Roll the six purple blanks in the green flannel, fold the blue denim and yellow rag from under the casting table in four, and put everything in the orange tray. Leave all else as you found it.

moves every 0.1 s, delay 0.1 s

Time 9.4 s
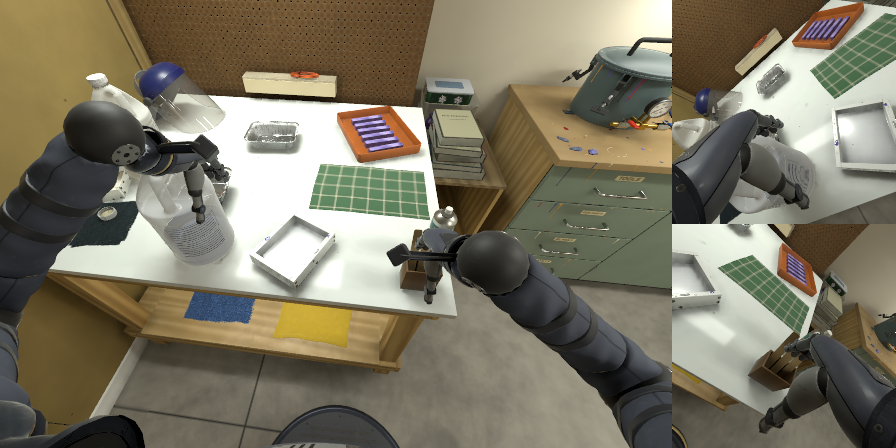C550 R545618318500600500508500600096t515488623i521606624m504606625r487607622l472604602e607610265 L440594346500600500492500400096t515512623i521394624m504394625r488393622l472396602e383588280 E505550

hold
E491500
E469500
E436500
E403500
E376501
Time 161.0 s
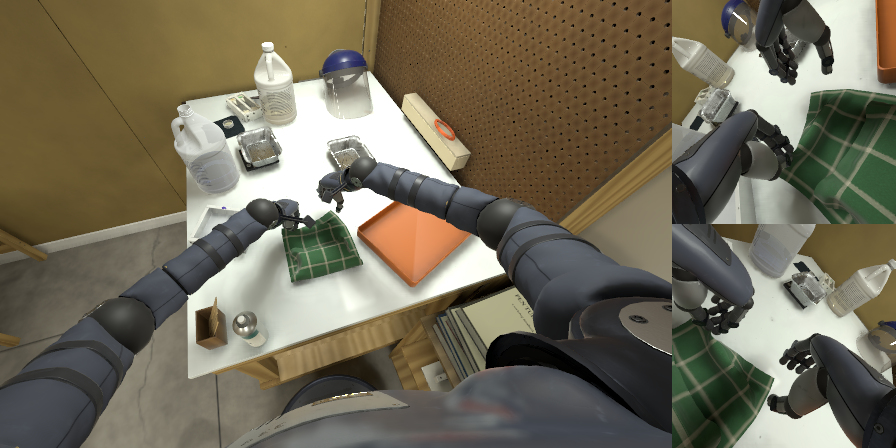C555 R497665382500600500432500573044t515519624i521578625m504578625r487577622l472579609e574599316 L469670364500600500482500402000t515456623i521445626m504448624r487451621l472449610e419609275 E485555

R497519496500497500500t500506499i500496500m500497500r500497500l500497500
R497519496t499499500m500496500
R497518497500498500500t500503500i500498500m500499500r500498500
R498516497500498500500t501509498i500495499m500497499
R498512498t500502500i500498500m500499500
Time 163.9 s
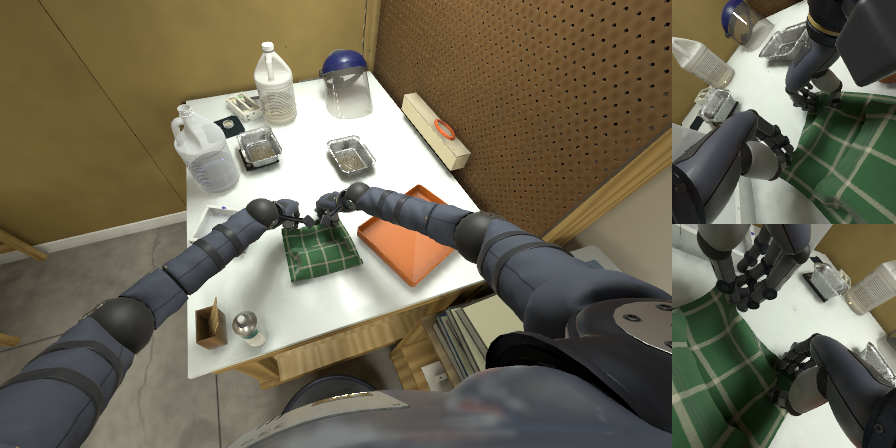C555 R494683379500600500429500570021t516533622i521568624m504570624r487568622l472571609e567604313 L469670364500600500482500402000t515456623i521445626m504448624r487451621l472449610e419609275 E485555

R502503498i500495499m500496500r500498500l500497500
R501503497t500504499i500496500m500497500r500497500l500497500
Rt500504500i500496500m500497500r500496500l501496500
R501503498t500503499m500497500
R502503498t500503500i500497500r500497500l500497500
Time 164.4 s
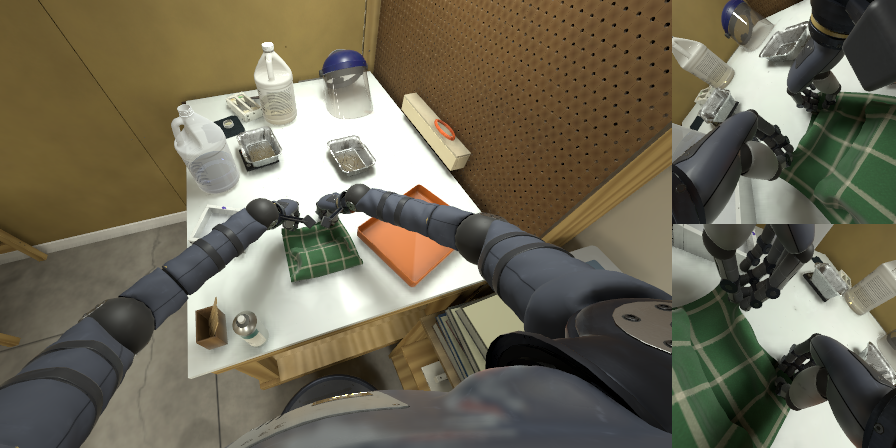C555 R494683379500600500429500570005t516542620i521561623m504564624r487564622l473566609e567605313 L469670364500600500482500402000t515456623i521445626m504448624r487451621l472449610e419608275 E485555

R502503497t500503499i500497499m500497500r500497500l500497500
Rr500497500l500497500
Rt500503499i500497499m500497500r500497500l500497500
R501503498i500497500
R501503497t501503499
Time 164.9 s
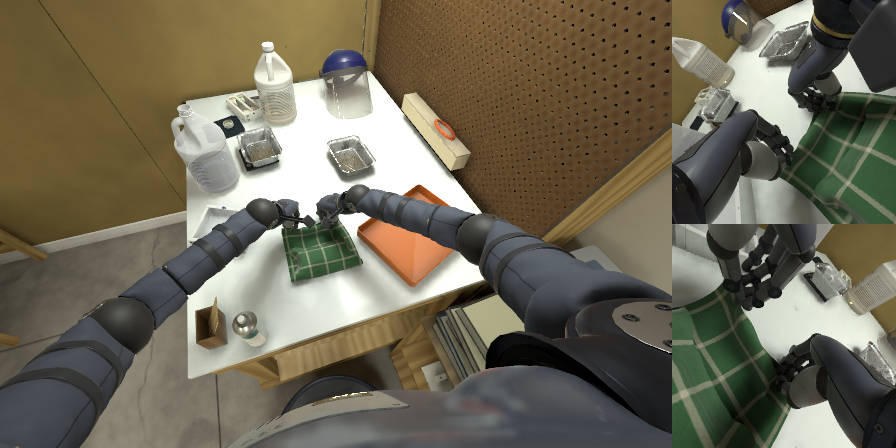C555 R494684378500600500429500570001t516544620i521559623m504560623r487560622l472562609e568605313 L469670364500600500482500402000t515456623i521445626m504448624r487451621l472449610e419608275 E485555

Ri500497500r500499500l500499500
R502503497t501504499i500496499m500499500r500499500l500499500
hold
Rr500499500l500499500
Rt501505499i500496499m500499500r500498500l500498500
hold
Ri500495499m500498500
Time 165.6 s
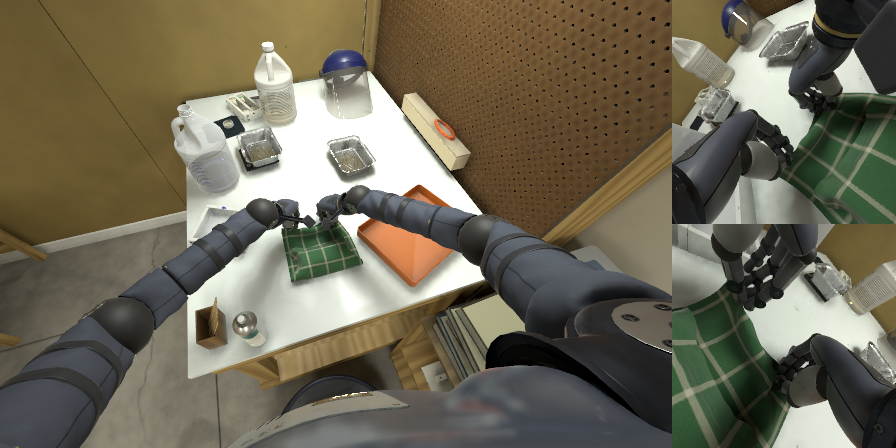C555 R495683377500600500429500570000t516545621i521559624m504559624r487557622l472559609e568605313 L469670364500600500482500402000t515456623i521445626m504448624r487451621l472449610e419608275 E485555

hold
Rt500505498r500499500l500499500
Ri500494499m500498500
Rt500506498
Rr500499500
Rt501507498i499493498m501498500l500499500
Rt501508497r500498500l500498500
Rm500497499
R501501499
R502498499
R501495500
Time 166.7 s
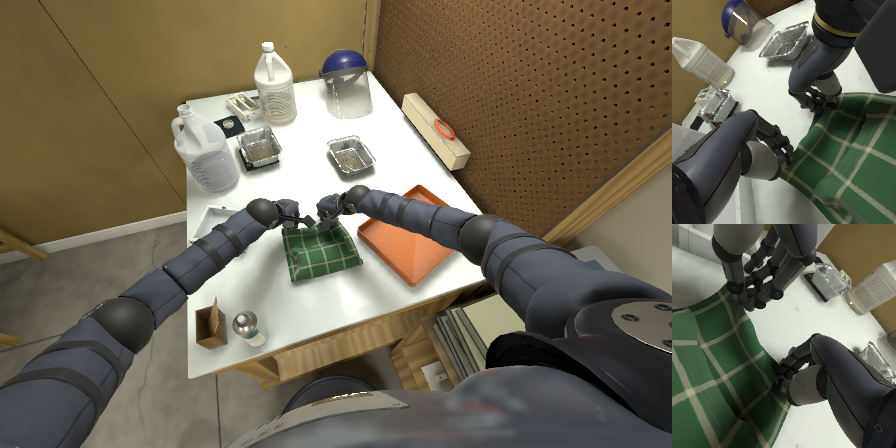C555 R495683377500600500429500570000t516544621i521558625m504556624r487554622l472556609e569605312 L469670364500600500482500402000t515456623i521445626m504448624r487451621l472449610e419608275 E485555

R501493499i500492497
R501490496 L501498498
R503488494t501509497 L501497497
R503488493 L501497497
R503489493 L501497498
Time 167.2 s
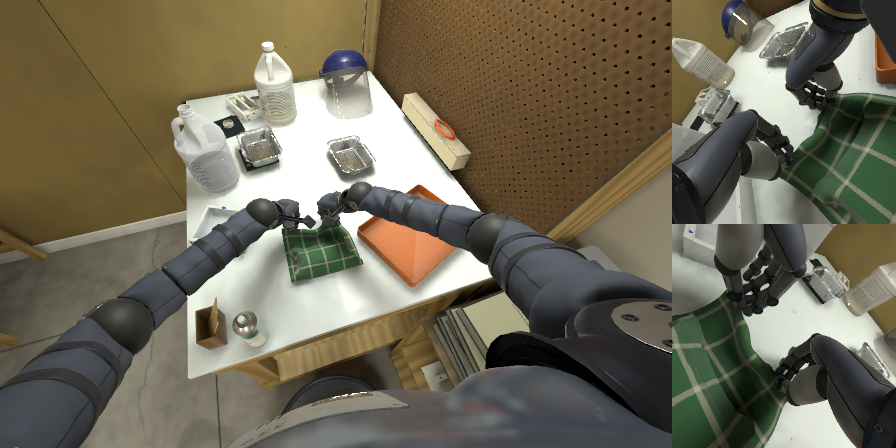C555 R496678375500600500429500570000t516544622i521558625m504556624r487554622l472556609e573604312 L469669363500600500482500402000t515456623i521445626m504448624r487451621l472449610e418609274 E485555

R503489493r500499500l500499500 L501496498
R504489493m501497499 L501496497
R503489491500500501500 L502495495501500500500
R503490490501500501500 L503495493502500500500
R504490491502500501500 L503494492502500500500
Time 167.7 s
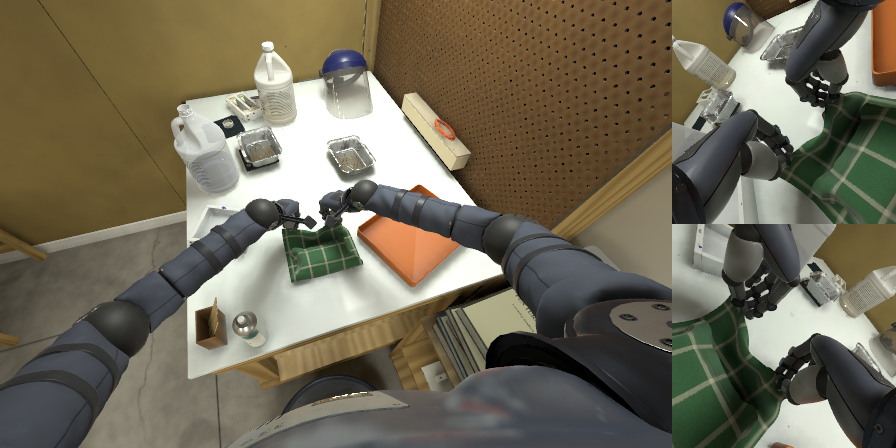C555 R498672370499600501429499570000t516545622i521559625m504556624r487553622l472555609e580603310 L470667361500600502482502402000t515456623i521445626m504448624r487451621l472449610e417609273 E485555

R504490491501500502500 L502494492502500500500
R504490491501500502500 L502494492502500500500
R504491490502500502500 L503495492502500499500e494501495
R504494489502500502500 L504495490503499499500e494502493
R504496487502500502500 L504496487503499500500
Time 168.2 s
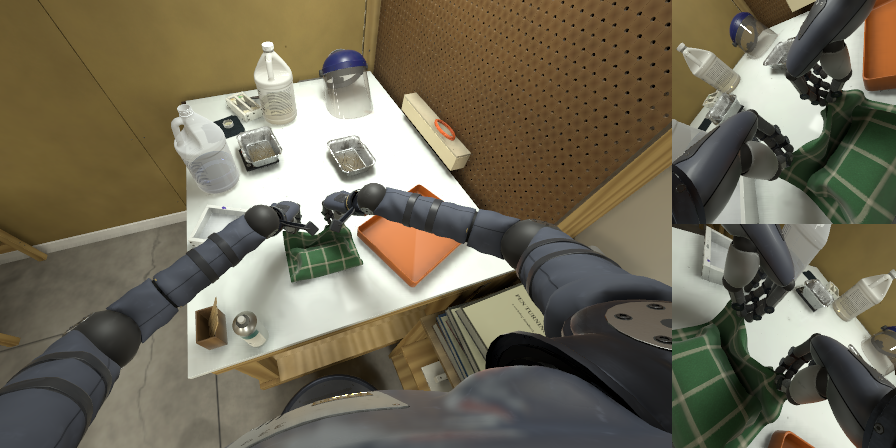C555 R500667365496600504429494570000t516545622i521559625m504556624r487553622l472555609e587603307 L471664357501600506482506402000t515456623i521445626m504448624r487451621l472449610e413611269 E485555

R504495486502501502500 L505496485503500500500
R505495486502501502500 L505496485503500499500
R505495487502501502500 L505496486503499499500
R504497487502501502500 L504497486503499499500
R503500487502501502500 L504500487503499500500
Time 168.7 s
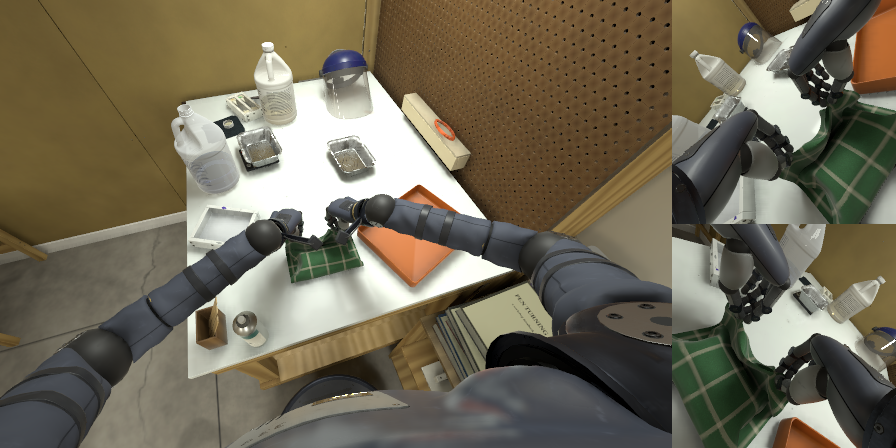C555 R502665359492599508430489571000t516545622i521559625m504556624r487553622l472555609e593604302 L474662350502599512484512402000t515456623i521445626m504448624r487451621l472449610e411614263 E485555

R504502488502501502500 L504503487503499500500
R504503489502501502500 L505505487503498499500
R504503489502502502500 L504505487503498499500
R504504488502502502500e507504489 L504505487503499500500
R503504489503501502500e507504489 L504505488503499500500
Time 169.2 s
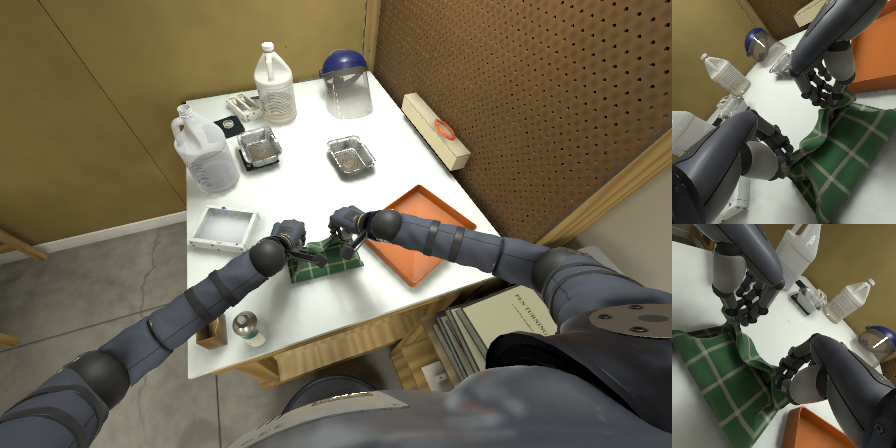C555 R504667352489599512433483572000t516545622i521559625m504556624r487553622l472555609e597607295 L476664343502598518486518403000t515456622i521445626m504448624r487451621l472449610e412618256 E485555

R503505490503501502500e506505488 L504507489503499500500
R503506490502501502500 L504508490503499499500
R503506491502501502500 L503509490503499499500
R502506491502501502500 L503509490503499500500
R502506491502501502500 L503509490503499500500e501504491
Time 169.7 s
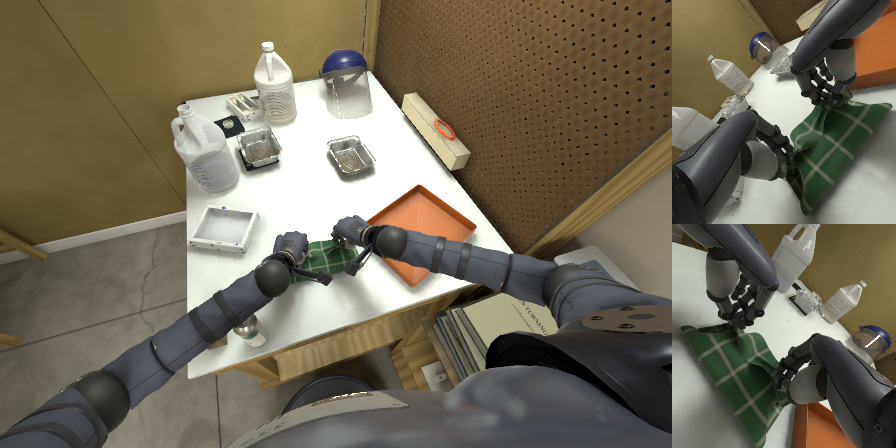C555 R505669348485597517435478573000t516545622i521559625m504556624r487553622l472555609e600610289 L478668338502597523488523403000t515456622i521445626m504448624r487451621l472449610e413622250 E485555

R502506492502500502500 L503507492503499500500
R502503496 L501504495
hold
R500500500 L500500500
hold
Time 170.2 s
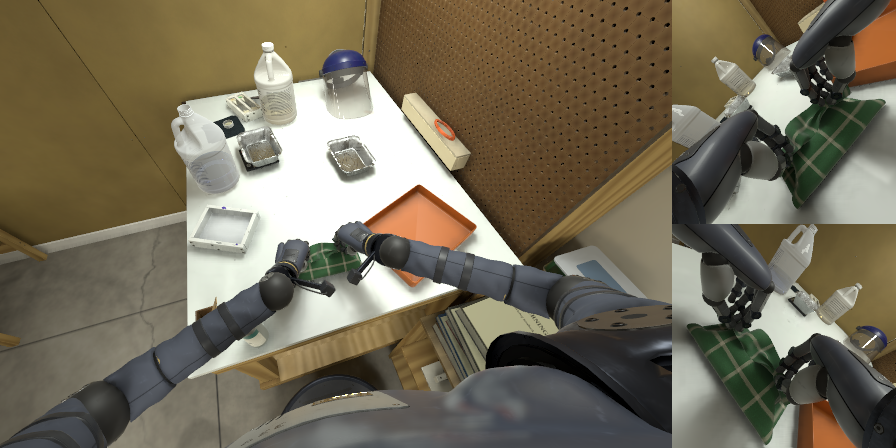C555 R506671346483597518436475572000t516545622i521559625m504556624r487553622l472555609e600611286 L479670336502597526489526404000t515456622i521445626m504448624r487451621l472449610e413623247 E485555

Rm500498499
Rt500505498i499493498m500499500r500501500l500501500 Lt502492497i499508497m500501500r500499500l500499500
R499499500t499497500i500497499m500502500r500504500l500504500 L500499500t501499500i500503499m500498501r500495500l500495500
R499499501t499489502i500502500m500505501r500508500l500506500 L500499501499501499500t500509502i500496500m500492501r500493500l500488500
R499499501t499489503l500506500 Lt500508502i500498500m500495501r500493500l500494500
R499499501t499487503i500506501m500506501r500507500l500507500 Lt500515502i500491500m500491501r500492500l500494499
R499499501t500494501i500503500m500503500 L499499501499500500500t500505501i500498500m500498500r500496500
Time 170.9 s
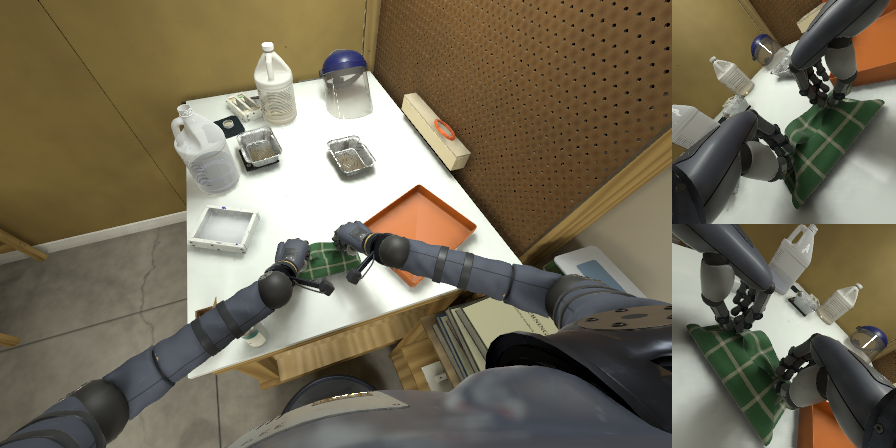C555 R506671346483597518436475572010t515535624i521560625m504560625r487561622l472561609e600611286 L479670336503597525489525404006t515463624i521442626m504442625r487444621l472440610e413622248 E485555

R499498502498500500500t500494500i500505500m500505500r500505500l501506500 L499497502498500499500t500507500i500493500m500493500r500491500l500492500
R499496503496501500500t500499500i500501500m500501500r500501500l501502500 L499496503496500498500t500500499i500499500m500499500r500497500l500496500
R499494503494501500500t500495500i500505500m500505500r500505500l500505500 L499496504495500497500t500506500i500493500m500493500r500492500l500492500
R498494502494500499500t500498500i500502500m500502500r500502500l500502500 L499495504495500497500t500501500i500499500m500499500r500499500l500499500
R498494503494499499500t500494500i500506500m500506500r500506500l500506500 L499494504495500497500t500507500i500493500m500493500r500493500l500494500
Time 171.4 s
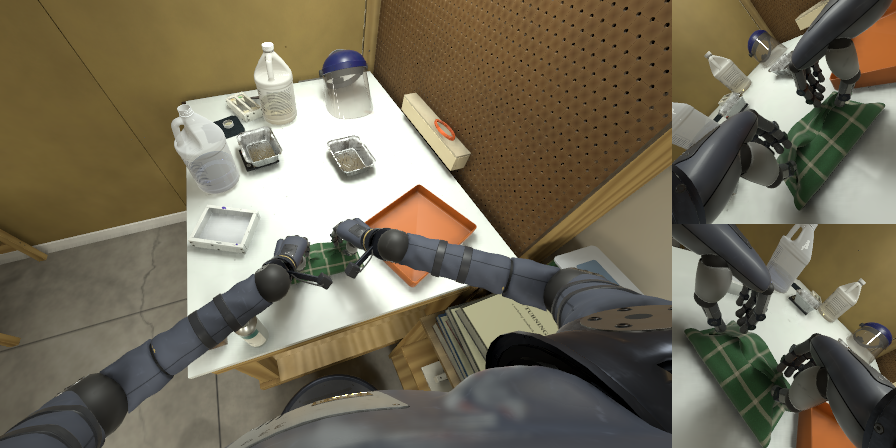C555 R505669347484598512436480574023t515528625i521566625m504566625r487566622l473568609e600608291 L479669337506598519489519402021t515471624i521435626m504435626r487434621l472432609e411621251 E485555

R499494503494500500500t500498500i500502500m500502500r500502500l500502500 L500494504495500496500t500501500i500499500m500499500r500499500l500499500
R499495504493501500500t500495500i500505500m500505500r500505500l500505500 L499495506494499496500t500507500i500494500m500494500r500493500l500493500
R498497505492501499500t500498500i500502500m500502500r500502500l500502500 L499497507493499497500t500502500i500499500m500499500r500499500l500498500
R497497507492501499500t500494500i500505500m500506500r500505500l500505500 L499498508493499497500t500506500i500494500m500494500r500494500l500494500
R497498507492502499500t500498500i500502500m500502500r500502500l500502500 L498498509493498496500t500501500i500499500m500499500r500499500l500499500
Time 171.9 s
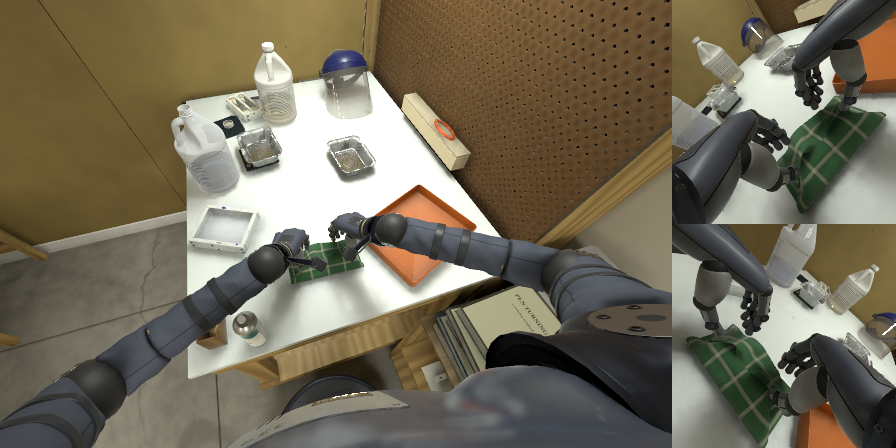C555 R504666349485599500436491577033t515523625i521571625m504571625r487572622l473574609e598604297 L478666340512599508491509401032t515477624i521430626m504430626r487429621l472427609e411618256 E485555

R497497507492502499500t500494500i500505500m500505500r500505500l500505500 L498497509492498496500t500506500i500494500m500494500r500494500l500494500
R497497506492502499500t500498500i500502500m500501500r500502500l500502500 L499496508492498496500t500501500i500499500m500499500r500499500l500499500
R497497506492501499500t500494500i500506500m500505500r500506500l500506500 L499497508493499497500t500507500i500493500m500493500r500494500l500494500
R498497506492501499500m500504500r500504500 L498498508493499497500
R499498504495501499500 L499498506495499498500
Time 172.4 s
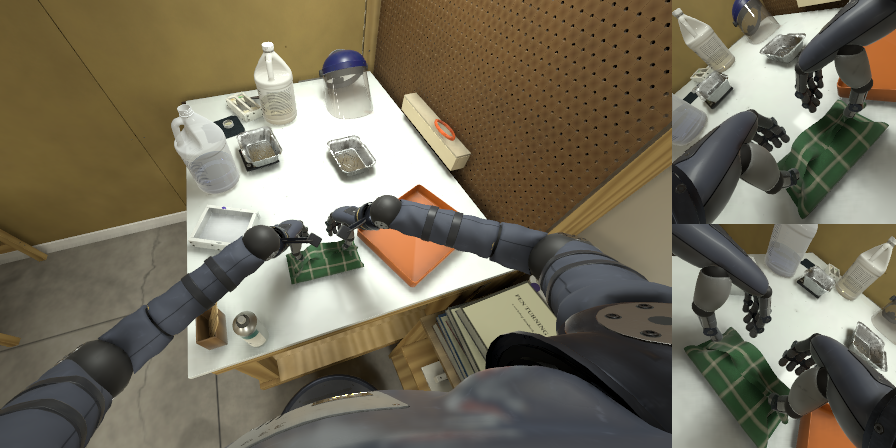C555 R503665352487598485439504579045t515517625i521577625m504577625r487578622l472580609e594602303 L478665344519598495494496400044t515483625i521423626m504423626r487423621l472421609e412615263 E485555

R499499501
hold
R500499500
hold
hold
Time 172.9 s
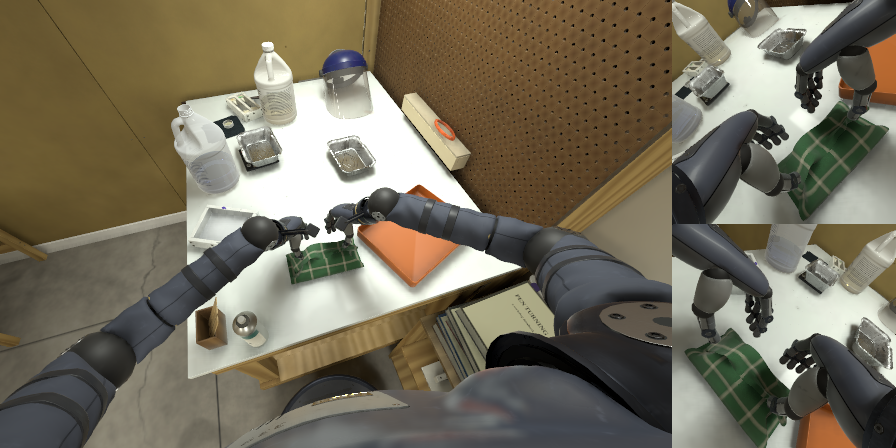C555 R502665352487598482439506579050t515514625i521579625m504579625r487580622l472582609e593602304 L478664345520598492495493400050t514486625i521420626m504420626r487421621l472418609e413614264 E485555

R500503502497501499500t500498500i500501500m500502500r500502500l500501500 L499503502498499498500t501501500i500499500m500499500r500498500l500498500
R500505503494502499500t500496500i500503500m500504500r500504500l500503500 L498505503496497497500t501503500i500497500m500497500r500496500l500496500
R500506504494503499500l500503500 L498506503495497497500
R501506504494503499500t501497500i500504500m500503500r500503500l500503500 L498506503494497497500t500503500i500497500m500497500r500497500
R501506503494503499500t501497500i500504500m500503500r500503500l500503500 L498506503494497497500t500504500i500496500m500497500r500497500l501497500
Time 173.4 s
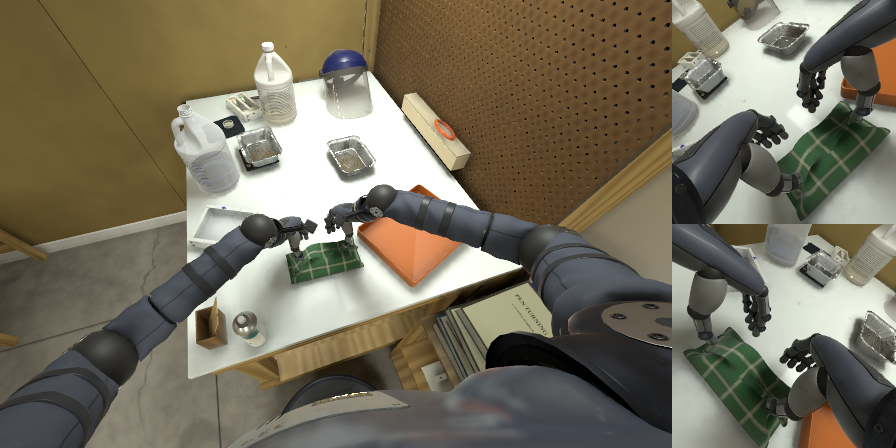C555 R502667353488596476442513580056t514511625i521582625m504583625r487583622l472585609e590602305 L477667345525596487498487401055t515488625i521418626m504418626r487417621l472415609e414614265 E485555

R500506503494502500500t500496500i500504500m500503500r500503500l500503500e494498506 L498506503495497497500m500497500r500497500
R500506501494502500500t500497500m500503500r500503500l500503500 L499507500496498497500t500504500i500497500m500497500r500497500l501499500
R501506499495502499500t500497500i500503500m500503500r500503500l500503499 L500507498496498498500t500504500i500497500m500496500r500497500l500497500
R501507496495502499500 L500507497496498498500t500503500
R501507496496503500500t500497500i500503500m500503500r500503500l500502499 L501507496496498498500t500503500i500497500m500497500r500497500l500497499
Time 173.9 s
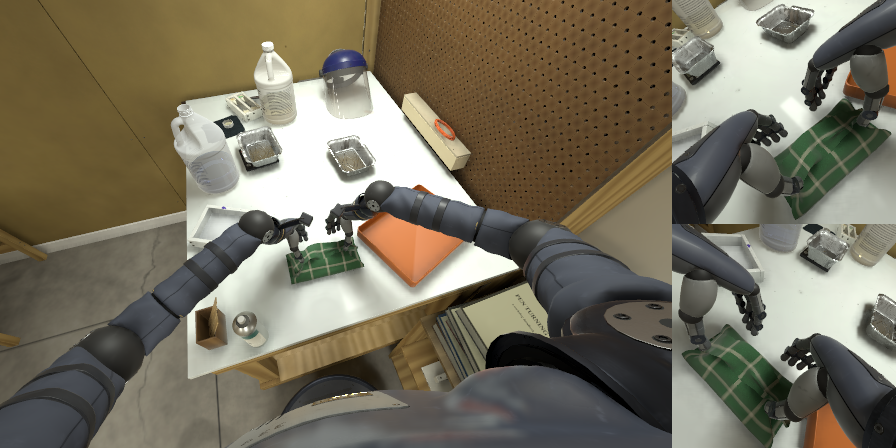C555 R503670353488593466445522581065t515507625i521587625m504587625r487587622l472589609e588602307 L477670345530593480502478402065t515493625i521413626m504413626r487413621l473411609e416614266 E485555

R501507497496503500500l500503499 L501508496496498498500
R501507497496502500500 L501507497497498498500l500499500
R502504496497501500500 L501503496498498498500l500501501e498499499
R502500494 L502500494l500501501
R502498493 L502498493l499500500
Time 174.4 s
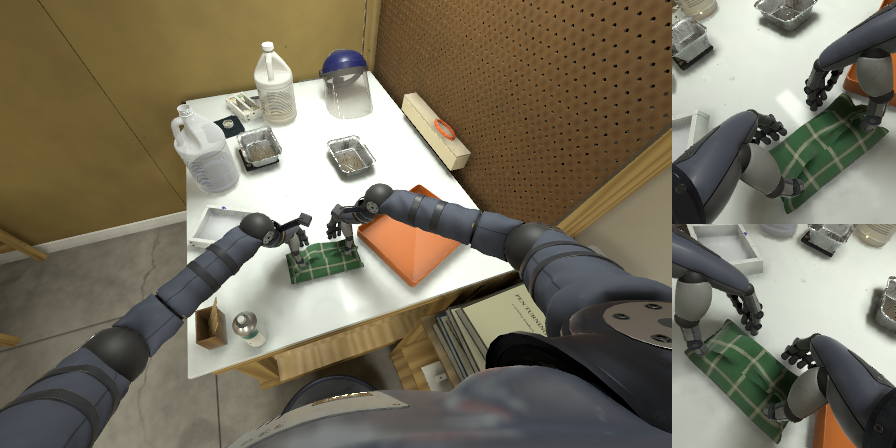C555 R503673351486591460448528581070t515505625i521589625m504589625r487590622l473590609e588603306 L478673343534591476504473404069t515496625i521411626m504411626r487411621l473409609e416615265 E485555

R502498493 L502498493l500499500
R502498493 L501498493
R502498494 L501498494
R502497494 L502498494
R502496495501500501500 L502496495501500500500
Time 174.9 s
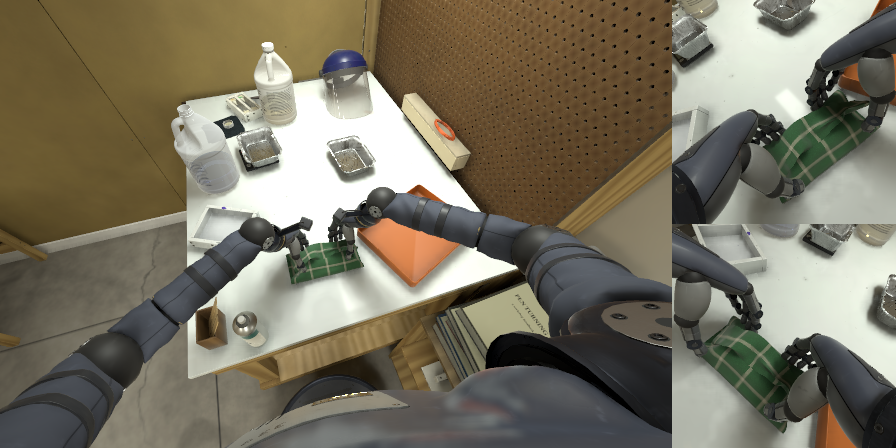C555 R504672348486591460448528581070t515505625i521589625m504589625r487590622l473590609e590603305 L479672340534591476504473404070t515496625i521411626m504411626r487411621l473409608e415616263 E485555

R502496495502500501500 L502496495502500500500
R502496494 L502495494
R502496494501500501500 L501496494501500500500
R501496495501500501500i500499500r500498500l500499500 L501496495502500500500r500502500l500502501
R501496496502500502500t500505500i500496500m500499500r500494500l500496500 L501497496503500500500t500495500i499502500m500501500r500505500l500505501
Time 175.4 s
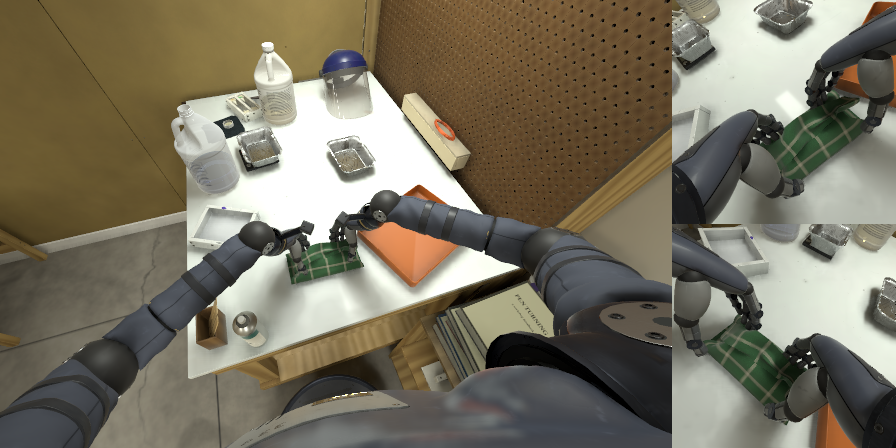C555 R506670345485592463448525582070t515505625i521589625m504589625r487590622l473590609e594602303 L480670337534591478504475403070t515496625i521411626m504411626r487411621l473409608e413617260 E485555

R501497497504500502500t500503500i500497500m500497500r500497500l500499500 L501497497504500500500t500497500m500503500r500503500l500503501
R501498497504500502500t500503500m500498500r500495500l499499499 L501497497505500500500t500497500i500501500m500501500r500504500l500503500
R500498497504500502500t500508500i500495500m500496500r500496500l499499499 L502498497505500500500t500492500i500504500m500503500r500503500l499501499
R500497498504500503500t500501500i500498500m500499500r500497500l499501499 L501498497504500501500t500500499i500499500m500500499l499500499
R501498497504500503500t500506500i500495500m500498500r500496500l499500498 L500498498504500501500t500494500i500503500m500503500r500502500l499500499
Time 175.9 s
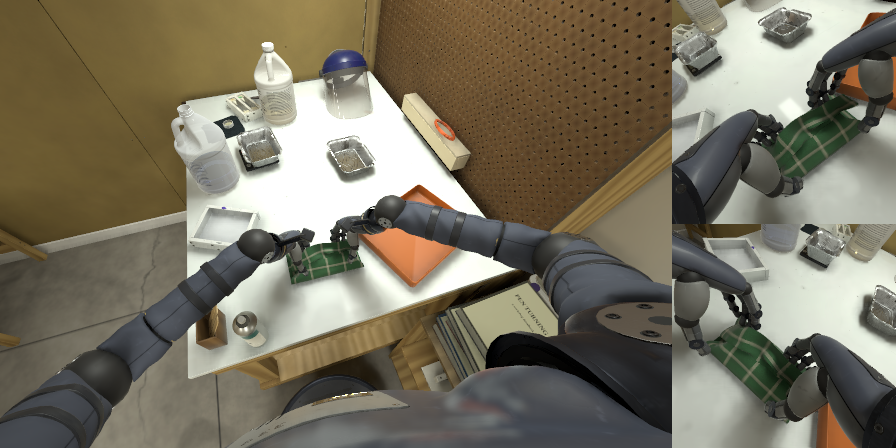C555 R506668344481593469447517583059t515511625i521584625m504586625r487583622l474581611e597602300 L480669336534593486504483402061t515489625i521414626m504413626r487416621l473417611e412618257 E485555

R501499498t500498500i500501500r500502500l500501499 Lt500502500m500502500r500499500l500497499
Rl499505498 L501500499l499495498
Rm500499500 Ll499495498
hold
Ll499496499
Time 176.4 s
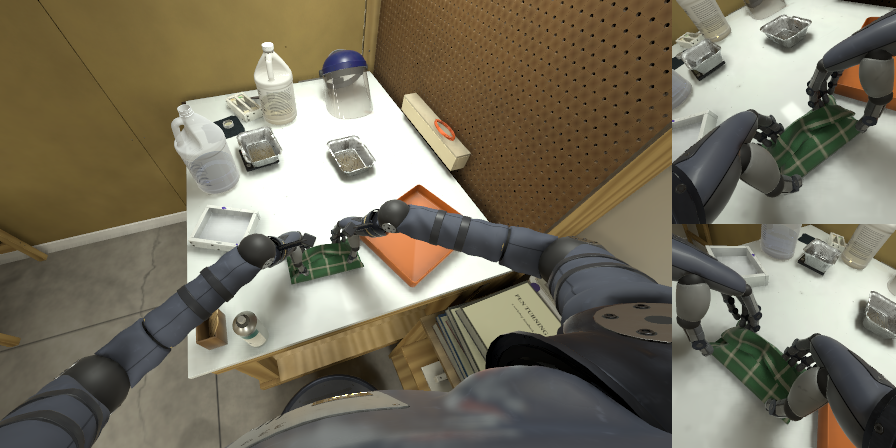C555 R506668343479594471447514584059t515510625i521584625m504585625r487584622l472586609e598602299 L480668335533594488505486401059t515490625i521416626m504415625r487416621l474418611e411618256 E485555

hold
hold
Ll499496499
hold
Ri500499500r500497500l500497500 Lt500498500i500502500m500502500r500501500
R499501501501499500500t500506500i500497500m500498500r500494500l500494500 L500500501501501500500t500495500r500505500l500504499
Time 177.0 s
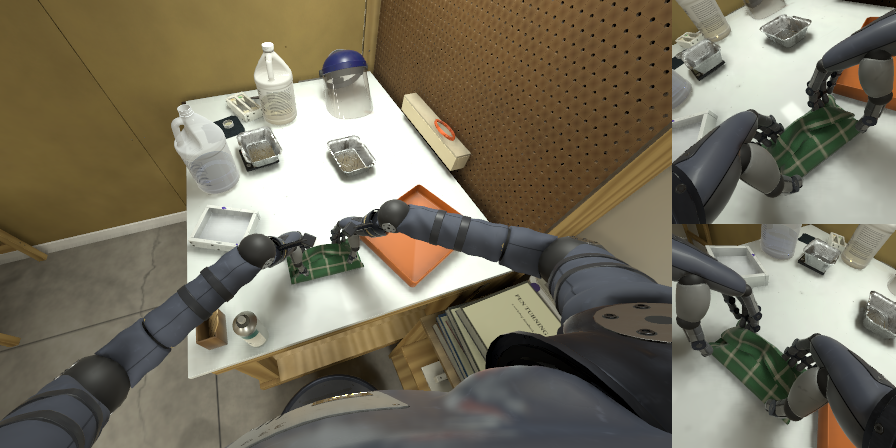C555 R506668343479594471447514584059t515510625i521584625m504585625r487584622l472586609e598602299 L481668335533594488505486401059t515490625i521416626m504415625r487416621l473415610e411618256 E485555

R499501501502498500500t500503500i500496500m500497500r500497500l500497500 L500501502502502501500t500497500i500502500m500503500r500503500l500498499
R499501501503498499500t500503500i500498500m500499500r500496500l500497500 L500502502502501502500t500496500m500501500r500505500l500505499
R499502502503499499500t500509499i500495500m500497500r500497500l500497500 L500501502502501502500t500491499i500505499m500503499r500504500l499504499
R499502501502499500500t500500499i500499500m500499500 L500501501502501502500t500499500i500500499m500501500l500504499
R499502501502499500500t500506499i500496500m500497500r500497500l500497500 L500501502502502501500t500494500i500504500m500503500r500503500l500503500
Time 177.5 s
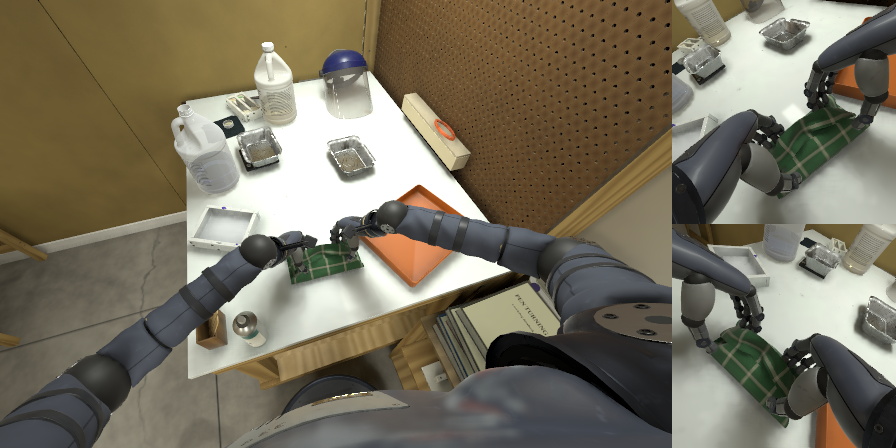C555 R505669344481595475445511583048t515517624i521579625m504582625r487578622l472580609e598603299 L480669336531595490503489401048t515483624i521420625m504419625r487422621l473420609e412618256 E485555

R499501501503498500500t500499500i500497500m500497500r500499500l500499500 L500502502502502501500t500501500i500503500m500503500r500501500l500501500
R499501502503498500500t500503500i500495500m500495500r500497500l500498500 L500501502502501502500t500497500i500502501m500501500r500502500l500502500
R499502502502499500500m500495500 L500501501502501502500t500491499i500505500m500503500r500503500l500503500
R499502501502499500500t500504500i500496500m500495500r500496500l500496500 L500501501502502502500t500497500i500505500m500505500r500504500l500504500
R499502501503499499500t500500501i500499500m500499500r500496500l500496500 L500502502502502501500i500505500l500503500
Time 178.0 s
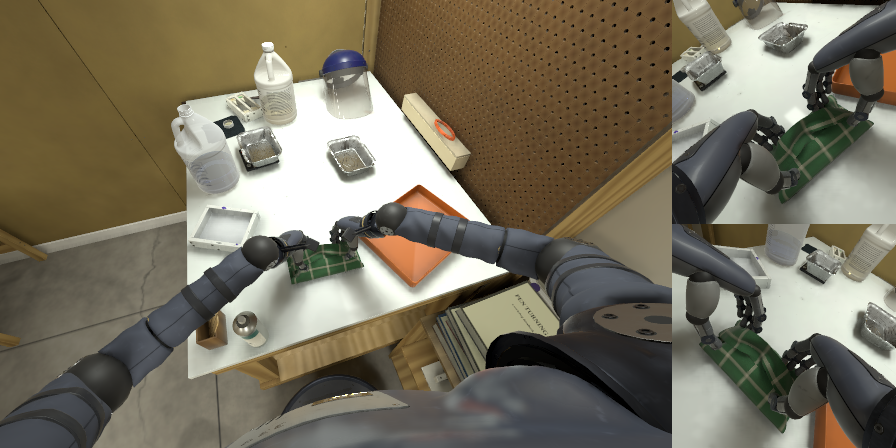C555 R505670345481596478443508582041t515519624i521574625m504576625r487574622l472577609e597603299 L480670337528596493500493400039t515477624i521424625m504422625r487425621l473423609e412618256 E485555

R499501502503499499500t500505500i500497500m500499500r500496500l500495500 L500501502502501501500t500500501i500505500m500505500r500504500l500504500
R498501502502498500500t500502500i500497500m500497500l500497500 L500501502502501501500t500499500m500505500
R498500502501498499500i500499500m500498500r500497500l500497500 L500500503501501501500t500496500m500501500r500504500l500504500
R498500502t500508498i500496499m500496499r500497500l500497500 L500500503500502502500t501489498i500505499m500503500r500505500l500505500
R498500502501499499500t500504500i500496500m500495500r500496500l500496500 L500500503t500496500i500505500m500505500
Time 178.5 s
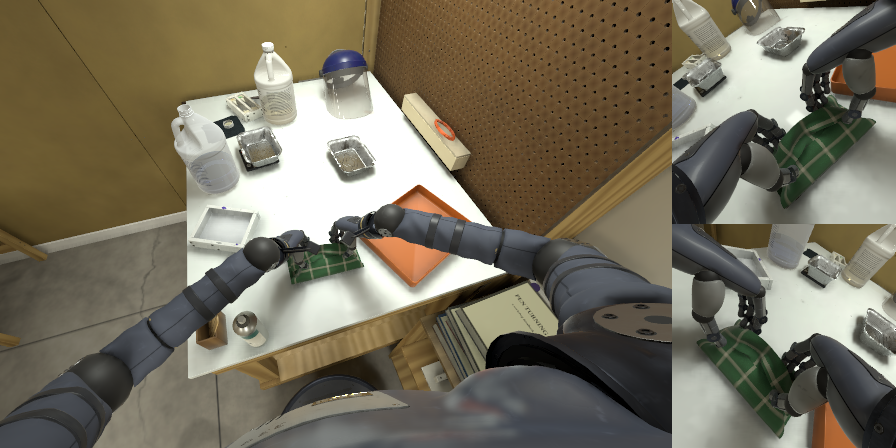C555 R504670346483597481441505580034t515523624i521571625m504573625r487569622l472571609e596604300 L480670339525597495498495400031t515475624i521430625m504429625r487431621l473429609e412618258 E485555

R498500502501498499500 L500500503500501501500m500505500
R498499502t500501501i500497500m500496500r500496500l500496500 L500499502500502501500t499499501i500503501m500505500r500503500l500503500
R499499502500498499500t500502500i500496500m500495500 L500499502500502501500t499500500i500501500m500501500r500505500l500505500
R499500502501498499500t500503500i500496500m500495500r500495500l500496500 L500500502500502501500t500494498i500503499m500502499r500505500l500505500
R498500502501498499500t500504500m500495500 L501501502t500497500i500504500m500503500r500503500l500503500
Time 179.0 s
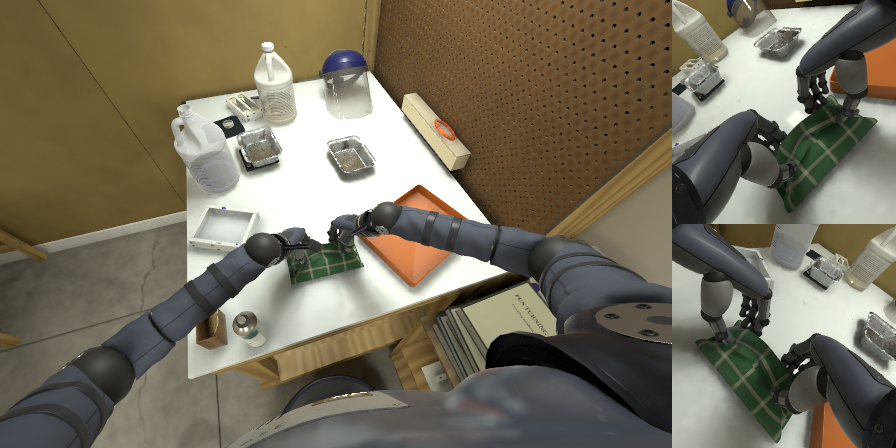C555 R503670348486597482438506578022t515528624i521565625m504565625r487564622l472566609e595603301 L480670340523597494494495400020t515470624i521436625m504434625r487437622l473435609e413617259 E485555

R498500501i500496500m500495500r500495500l501495500 L500500503500501501500t500498500i500502500m500501500r500503500l500503500
R499500502500499499500t500503500i500496500m500495500r500497500 L500499503500502502500t501494499i500504499m500501500
R499500502501498499500t500504500i500496500 L500499502t500497500i500503500m500505500
L501500501m500504500
Rt500507498i500497499m500498499r500495500l500496500 Lm500504500
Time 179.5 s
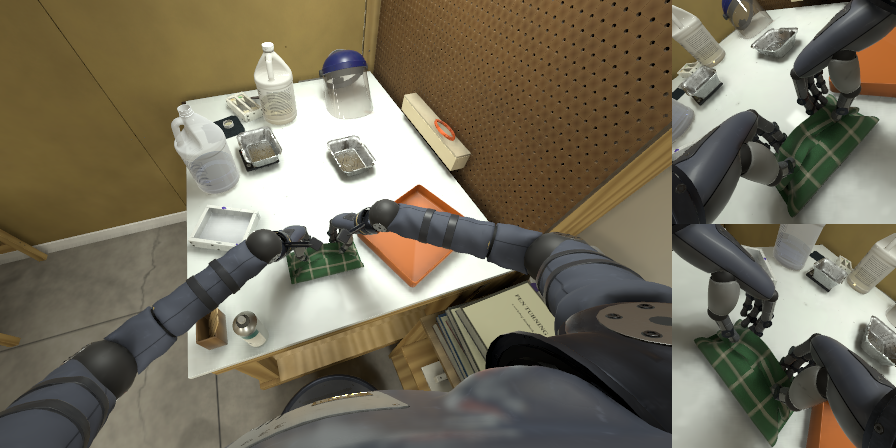C555 R503670348488598483436506577011t515533624i521559625m504559625r487559622l473561609e594603302 L480670341521598493492495400009t516464623i521441625m504438625r487441621l473439609e413616261 E485555

Rt501514496i499493498m500496499l500495500 L500500500t500496499i500502499m500501499r500504500l500504500
Rt502518494i499490497m500494498r500495500 Lt501488496i500506498m500502499
Lt502482493i500510496m500504498r500504500l500504500
Ri500492497r500498500l500498500
Rt501511495i500491497m500496499r500498500l500498500
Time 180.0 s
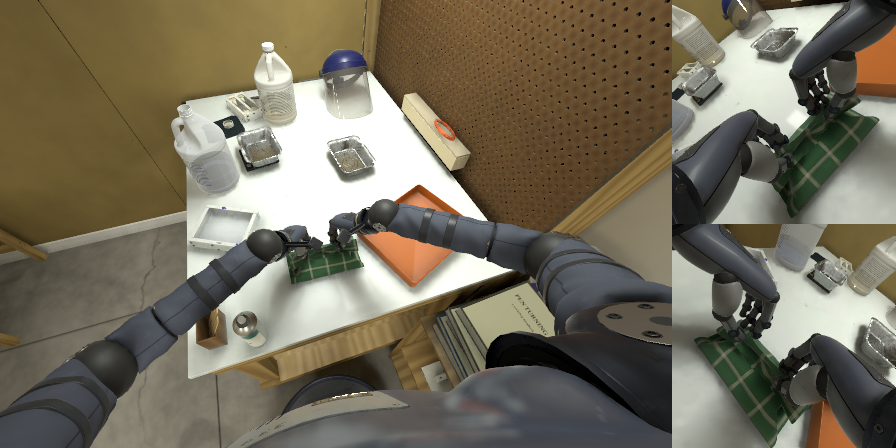C555 R502670349488598483436505577000t516543622i521556625m504554624r487553622l473556609e594603302 L480670342521598493492495400000t516458622i521444624m504443624r487445622l472443609e413617261 E485555

Rt501512495l500498500
Lt501490496
Rr500499500l500499500 Lm500501500
Rt501512495i499490496r500499500l500499500 Lr500501500l500501500
R500499499501500500500 L500498499501501500500
R501496496502500501500r500499500l500499500 L501496496503501501500i499509497
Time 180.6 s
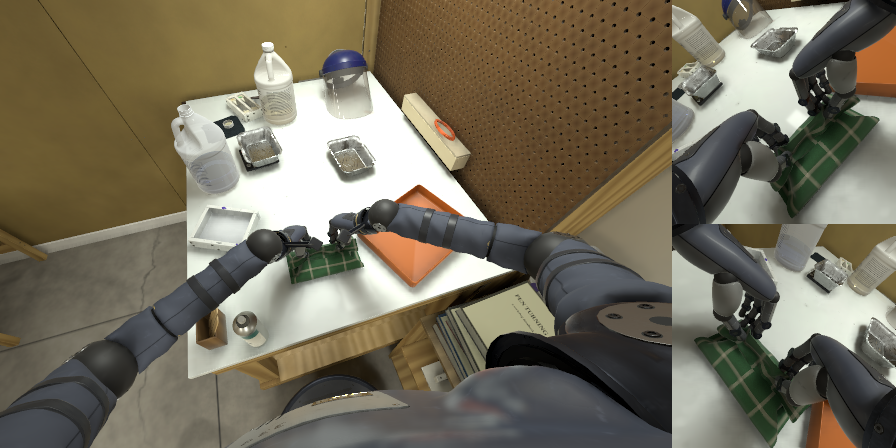C555 R502670348488598483436505577000t516543622i521556625m504553624r487551622l473553609e594603302 L480670341521598493492495400000t515455621i522444624m504444623r487446622l472444609e413616261 E485555

R502494495503500502500m500496498 L502495494504501501500
R502494494503499502500 L502495494504501501500
R502497493503499501500 L502496494503501501500t502490496m500502500
R502499492503499501500 L502499492503501501500
R502500492503499501500m501497499 L503500491503501501500
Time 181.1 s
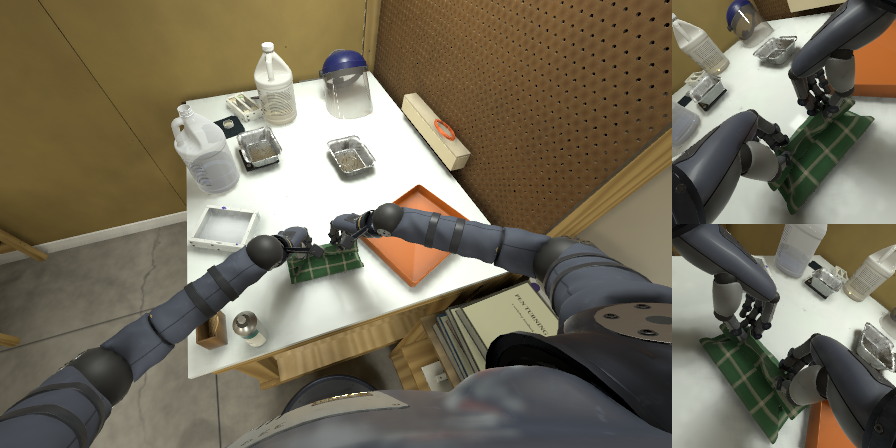C555 R503668346485598488435500576000t516543622i521556625m504552624r487550622l473552609e597603299 L481668339519598499490501401000t515455621i521444625m504444624r487446622l473445609e412618257 E485555

R503500491504499501500 L503500491503501502500i499509497r500501500l500501500e497502494
R503500491504500501500 L503500491504501502500t502490496e497502495
R503500491503500501500 L503501491503501501500m500502499
R502501492503499501500 L502502491503500500500t502489496i499510497
R502504491503499501500 L502503492503500500500
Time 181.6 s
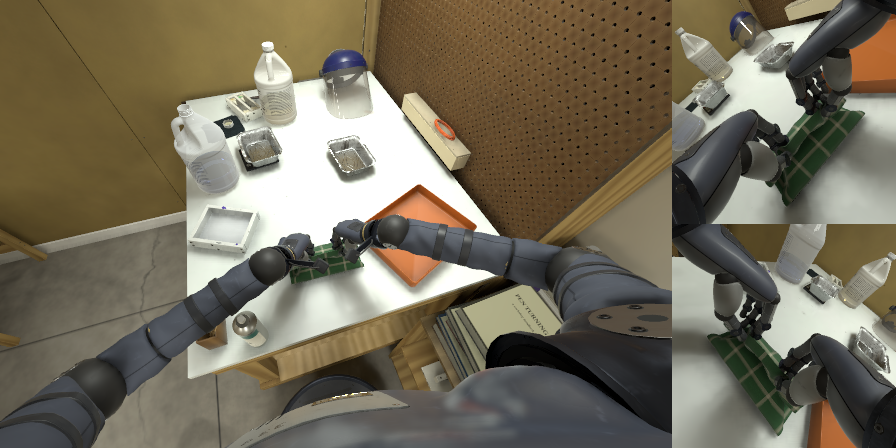C555 R505668341484598494434494575000t516543622i521556625m504552624r487550622l473552609e601604294 L483668334516599505488507401000t515455621i521444625m504445624r487447622l473445609e411619253 E485555

R503505491503500502500 L502505491503500501500m500503499r500501500
R503505491503500502500 L503506491503500501500t502488495l500501500
R503506491503500501500 L503506491503500500500
R503506491503500501500e504502491 L503505491503500500500i499511496r500501500
R502506492503500502500 L502505492503500501500
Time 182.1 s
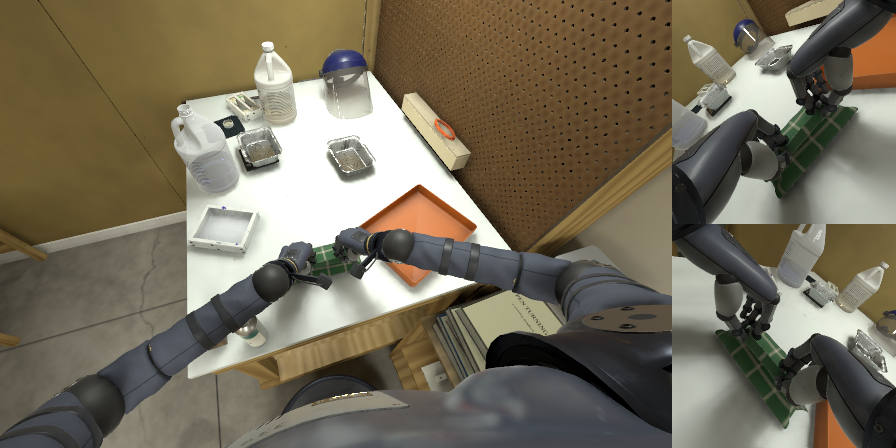C555 R506671337481598500434488574000t516543622i521556625m504552624r487550622l473552609e603606289 L484671330516598510488512401000t515455622i521444625m504445624r487448622l472446609e411622248 E485555

R502506493 L502506493503500501500
R502506494502501501500 L502507494503500500500
R502506494502501501500 L502507493503500500500
R502506493502500501500 L502506494
R502506494503500501500 L502506493502500501500
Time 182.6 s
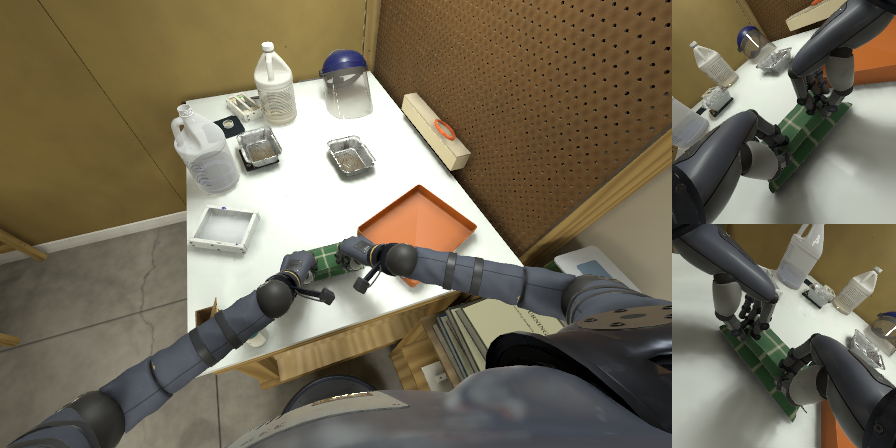C555 R507674333479598504435483574000t516543622i521556625m504552624r487550622l473552609e605609283 L485674326515598516488518402000t515455622i521444626m504445624r487449622l473446609e413624243 E485555

R501505495 L501504495
L500502498501500500500
L500500500
hold
L500500500
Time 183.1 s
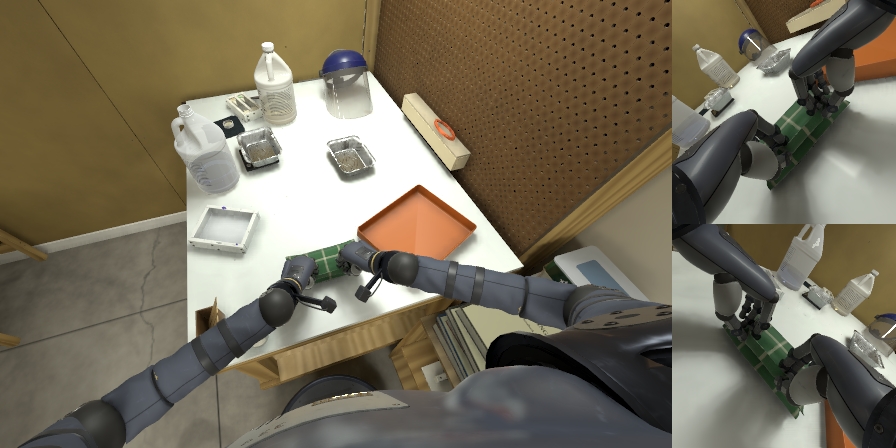C555 R507676332478597506435481574000t516543622i521556625m504552624r487550622l473552609e605610281 L485676325514597518488519403000t515455622i521444626m504445624r487449622l473446609e413625241 E485555

hold
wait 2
R501500500499500499500i499490497 L500500499499499500500t502489496i499510496
R502500499498501499500t500505498i499495498m500501499r500503500l500503500 L500500498497499500500t502496498i499506497m501501500r500497500l500497500
R502500499498501499500t499495501i500501499m500506500r500507500l499508500 L500500498497499500500t501506502i499499499m500497501r500492500l500494500
R502500498497501498500t499490502i500504500m500508501r500507500l500509500 L499500498497499500500t500512503i500496500m500495501
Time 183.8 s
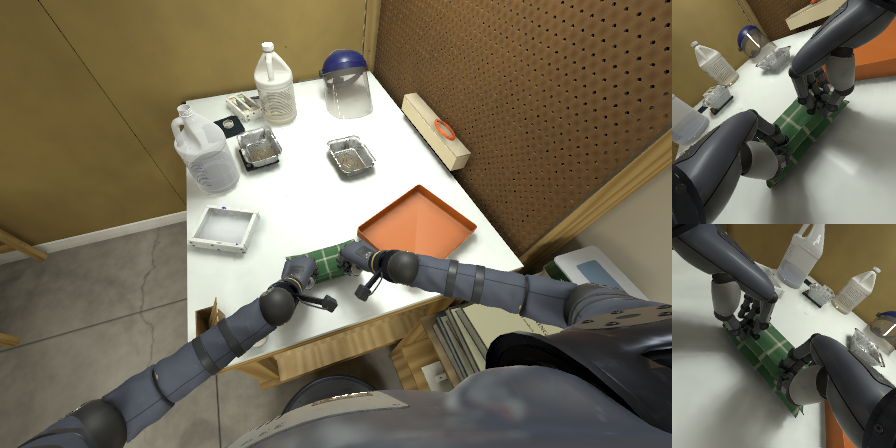C555 R508676332479598504436483575000t516543622i521556625m504554624r487553622l472555609e605609282 L485676324514598515489516402000t515455622i521443625m504444624r487446621l473444609e413625242 E485555

R502500498497501498500t499486503i500508501m500510502r500510500l500510500 L499500497497498499500t500516503i500493500m500492501r500491500l500491500
R501500498498501498500t499490502i500507501m500506501r500508500 L500499498497498499500t500510501i500495500m500496500r500495500l500494500
R501500498498501499500t500493501i500506500m500506500r500508500l500507500 L500500498497499500500t500508500i500494500m500495500r500493500l500492500
R501499498497501499500t500497500m500503500l500504500 L500499498497499500500t500503500i500497500r500496500l500496500
R502500498496502499500t500497500i500503500m500504500r500504500l500504500 L500500496496498499500t500504500i500496500m500495500r500495500l500495500
